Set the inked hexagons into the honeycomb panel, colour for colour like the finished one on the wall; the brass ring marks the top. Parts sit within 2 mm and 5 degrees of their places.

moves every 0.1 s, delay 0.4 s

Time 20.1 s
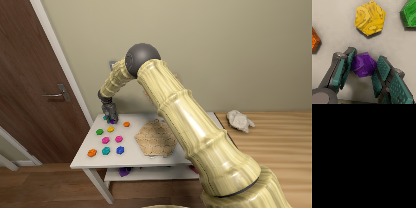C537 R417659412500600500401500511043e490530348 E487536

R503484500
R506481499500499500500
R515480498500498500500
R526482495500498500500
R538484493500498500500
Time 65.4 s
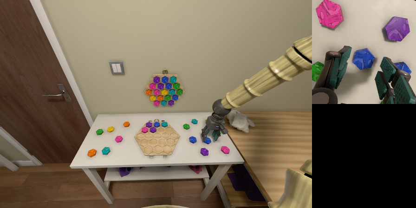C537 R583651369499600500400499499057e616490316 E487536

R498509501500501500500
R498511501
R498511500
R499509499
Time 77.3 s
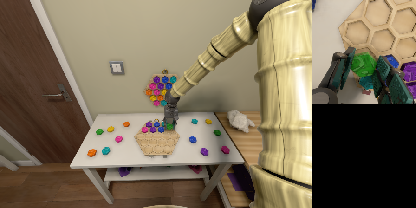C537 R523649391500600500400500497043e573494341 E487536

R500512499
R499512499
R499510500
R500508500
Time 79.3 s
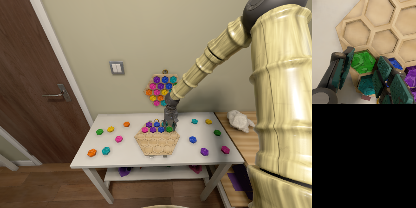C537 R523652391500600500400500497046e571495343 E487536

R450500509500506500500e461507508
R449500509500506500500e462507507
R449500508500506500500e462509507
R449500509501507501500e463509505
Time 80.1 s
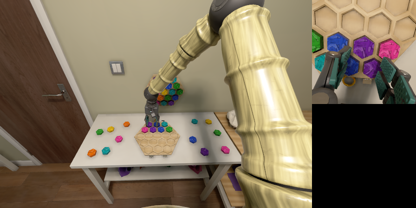C537 R490647396501600499401501515057e547497346 E487536

R452503509501506501500
R456503507500506501500
R464504506500507501500
R471506505500506501500e479513502
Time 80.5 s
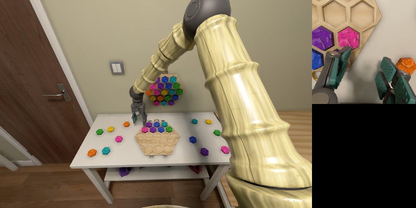C537 R469647400501600500403501525057e531502347 E487536

R481506503501505500500e486510502
R489506502501504500500e491507501
Re495503500
R499500500
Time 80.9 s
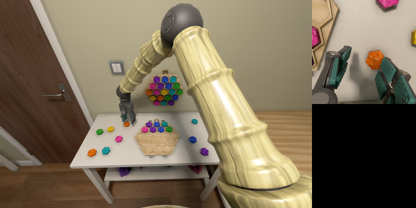C537 R450649404500600500406500534057e516508348 E487536

hold
hold
hold
hold
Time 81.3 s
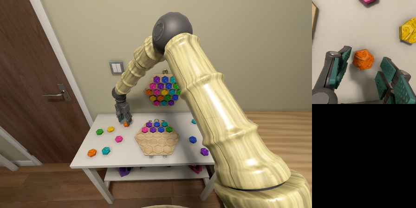C537 R444651405500600500408500539057e512511348 E487536

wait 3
R501506500
R501511501
R501513501499501500500
R501512501
R501510500
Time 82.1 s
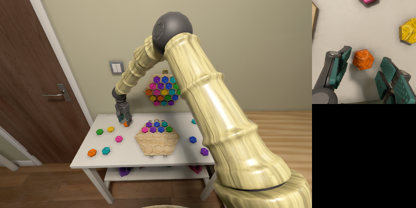C537 R444651405500600500408500539057e512511348 E487536

R500507500
R499504500
R500502500
hold
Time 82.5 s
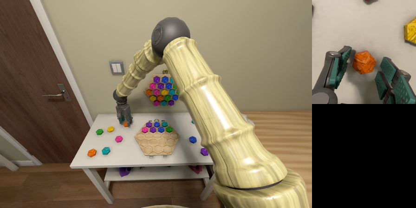C537 R444656405500600499408500540057e511515350 E487536

R500500500500500500480
hold
hold
hold
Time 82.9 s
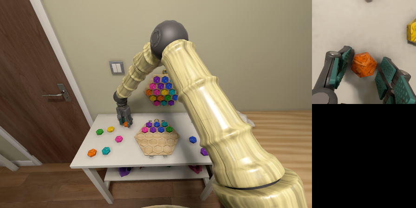C537 R444658405500600500408500540057e510516351 E487536

hold
R500500500500500500492
hold
hold
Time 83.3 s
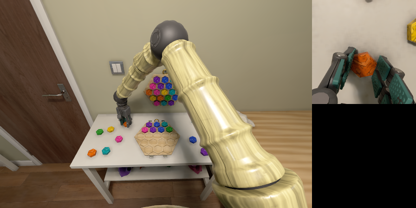C537 R444658405500600499408500540043e510516351 E487536

R500495500
R500490500
R501484498501497500500
R504481496500494500500
R510480490500492500500
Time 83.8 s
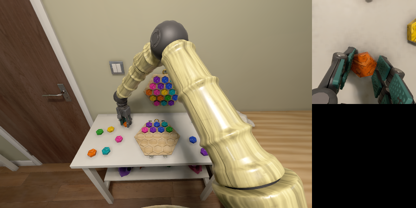C537 R444658405500600499408500540043e510516351 E487536

R516482484500491500500e521480494
R523485477500491500500
R529488471499490500500
R531494469499490500500
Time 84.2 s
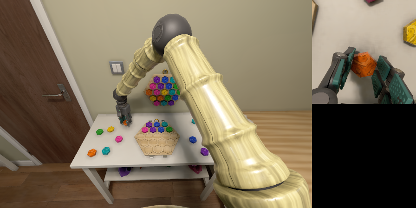C536 R445652405500600500407500536043e512512349 E487536

R531499469499491499500
R530503470500491499500e519485493
R527504472500490500500e519488494
R523504477499490500500e515491496
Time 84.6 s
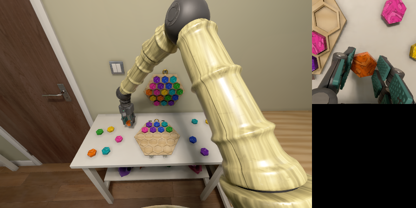C537 R455646395500600500403499523043e522502345 E487536

R518505482499491499500e511495498
R511505488500493499500
R507505493500495500500
R503502497500497500500
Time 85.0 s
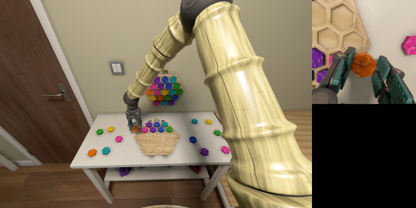C537 R468646382499600501400499508043e530494341 E487536

hold
R500500500
hold
hold
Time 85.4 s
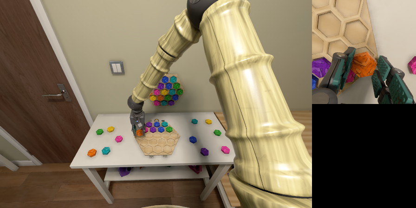C537 R473648377500600500400500497043e533493341 E487536

R500504500
R500509500
R500512501
R500512501
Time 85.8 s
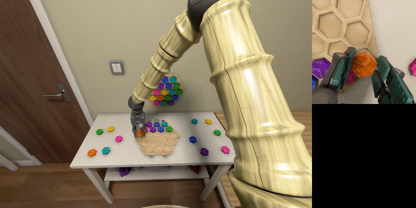C537 R474649376500600500400500496043e533493341 E487536

R500510500
R500508499
R499505499
R499504500
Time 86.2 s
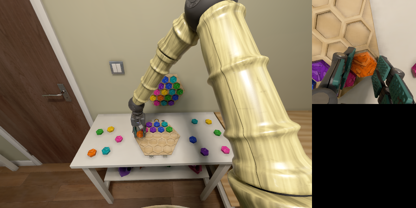C537 R474652377500600500400500496043e532495342 E487536

hold
hold
R500500500
hold
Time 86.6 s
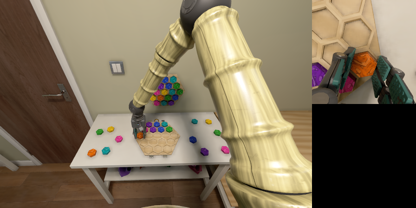C537 R474656377500600500400500496043e529497343 E487536

hold
hold
R500500500500500500510
R500500500500500500503
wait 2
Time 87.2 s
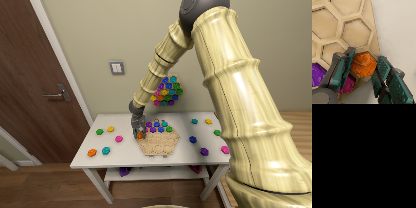C537 R474656377500600500400500496043e529497344 E487536

R500499499
R500495499
R500491500
R498486500500502500500
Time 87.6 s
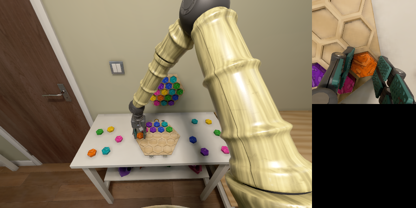C537 R474656377500600500400500496046e529497344 E487536

R495483499500504500511
R487485498500506500500
R477490496500507500500
R464496495499507500500e475503496
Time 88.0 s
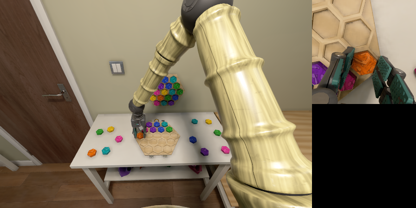C537 R474653377500600500400500497046e530496343 E487536

R455500494499507500500e468507497
R452502493500507500500e464509495
R453503493501508500500e464509494
R460503493500508500500e469509494
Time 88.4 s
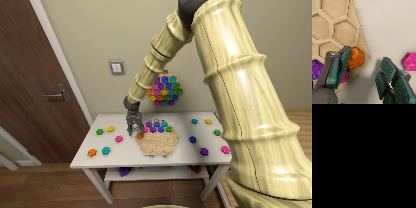C536 R466648376500600500400500506057e527492339 E487536

R470504495500507500500e475508495
R480505497500506501500e482506496
R488504498500504501500e489504498
R494502499500502501500
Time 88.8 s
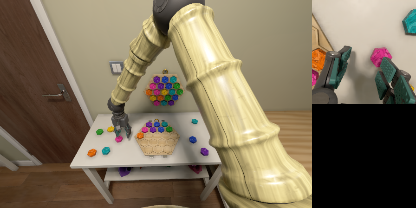C536 R446649373501600500402501517057e513496337 E487536

hold
R500500500
hold
hold
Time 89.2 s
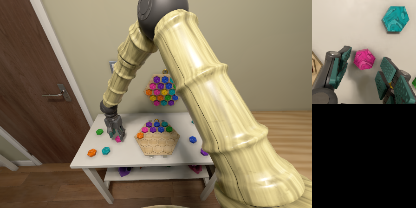C536 R439651371500600500403500525057e504499335 E487536

R500504500500501500500
R501509500
R500512500
R500512500500501499500
R500510500
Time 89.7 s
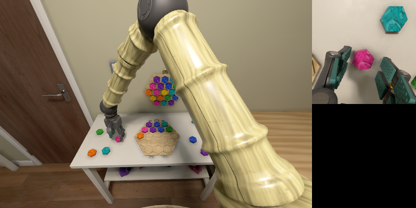C537 R438651371500600500403500525057e504499335 E487536

R500508500501500500500
R501505500
R501502500
hold
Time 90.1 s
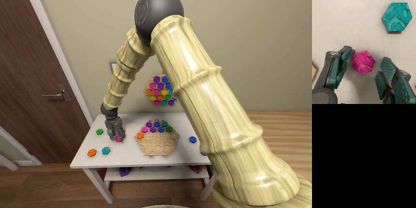C537 R438655371500600499404500527057e501502336 E487536

R500500500500500500480
hold
hold
hold
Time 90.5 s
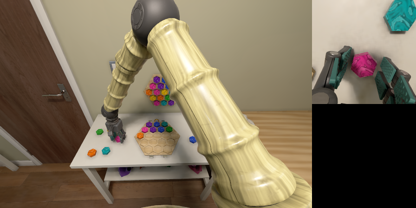C537 R439658372500600500404500527057e500503336 E487536

hold
R500500500500500500492
hold
hold
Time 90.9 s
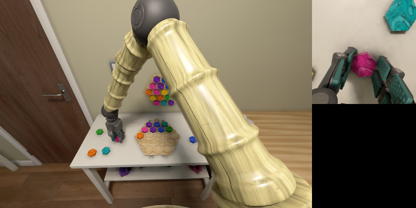C537 R439658372500600500404500527043e500503336 E487536

R500495500
R500490500
R502484500500498500500
R506481500500496500500
R516481502500495500500e524487502
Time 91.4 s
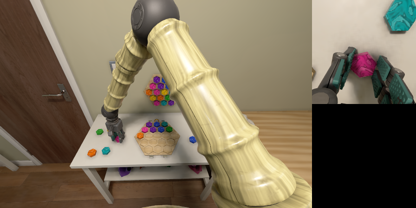C537 R439658372500600500404500527043e500503336 E487536

R527483503499494500500
R540484504499494500500
R549487505500494500500
R553492506500493500500
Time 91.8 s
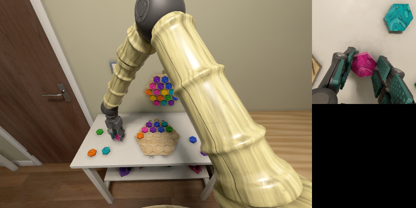C537 R440652372500600500403500524043e503499335 E487536

R554499506500493499500e541493506
R552503506500494499500
R547504505500494499500
R539505504500494499500
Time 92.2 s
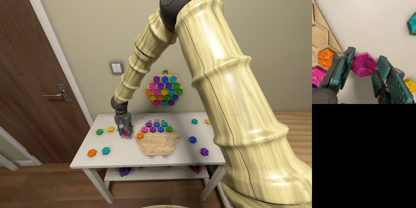C537 R456645373499600500401499515043e519492336 E487536

R530506503500494499500
R520506503500495499500
R512505501500496500500e510504504
R505503500500498500500e506503503
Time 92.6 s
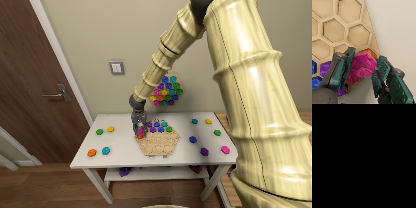C537 R478646376500600500400500505043e535490338 E487536

Re502501501
hold
hold
hold
